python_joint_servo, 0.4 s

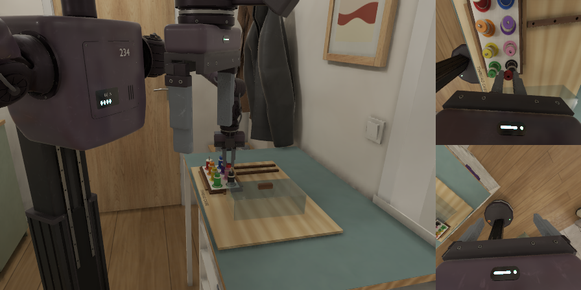R joints -31 146 51 99 -84 45 141, 465 -212 451, 0 0 -100, 0 -100 0, 110. L joints 78 108 -105 125 -66 -12 39, 249 436 112, 0 0 -100, 91 42 0, 19. Torso joints 835. Base. Camera 623 -545 559, -37 87 -34, 92 40 1
right.servo_j([-0.541, 2.554, 0.886, 1.733, -1.462, 0.791, 2.463])
right.gripper.move(0.110)
left.servo_j([1.363, 1.878, -1.837, 2.176, -1.144, -0.207, 0.681])
left.gripper.move(0.019)
torso.move(0.835)
base.move(0.000, 0.000, 0.000)

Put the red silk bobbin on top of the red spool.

right.servo_j([-0.543, 2.557, 0.885, 1.729, -1.462, 0.791, 2.461])
left.servo_j([1.293, 2.164, -1.868, 2.135, -1.036, -0.140, 0.345])
left.gripper.move(0.000)
